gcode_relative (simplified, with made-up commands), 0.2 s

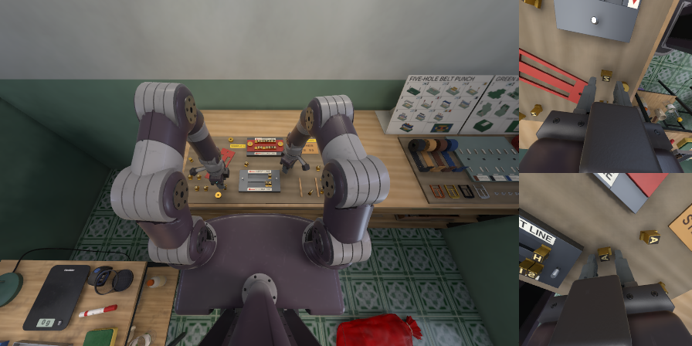R 437 -143 34, 0 0 -100, 73 -69 0, 34. L 341 172 69, 0 0 -100, -100 1 0, 34. Base. Head 0 62. Camera 7 0 794, 47 0 -88, 0 -100 0

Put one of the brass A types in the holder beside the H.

T1 G91 G1 X0.0 Y0.1 Z0.0 A-0.5 B0.1 C0.0 S9.3
